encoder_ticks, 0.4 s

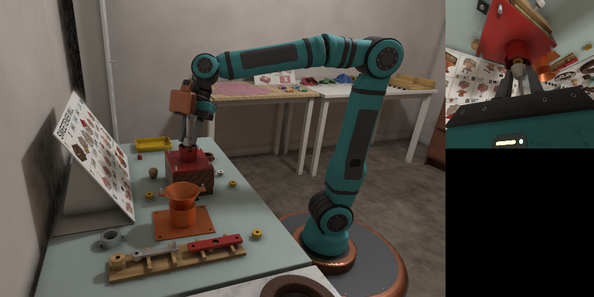R joints 25 -9 110 29 67 -71, 603 -149 161, 40 30 -87, -60 80 -1, 30. Base. Camera 957 650 506, -47 -79 -39, -87 50 4
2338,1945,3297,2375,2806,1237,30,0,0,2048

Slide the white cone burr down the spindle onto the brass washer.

2337,1946,3299,2375,2803,1236,21,0,0,2048
